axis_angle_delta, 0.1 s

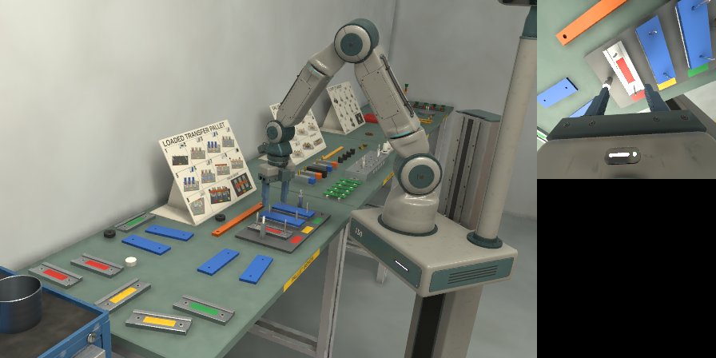R 342 -290 125, 0 0 -100, -96 -28 0, 64. Base. Camera 944 1000 691, -38 -86 -33, -92 39 7

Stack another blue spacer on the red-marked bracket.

position: 3.3 5.0 -1.4; rotation: 0.00 0.00 -1.00 17.0
base: 0.0 0.0 0.0
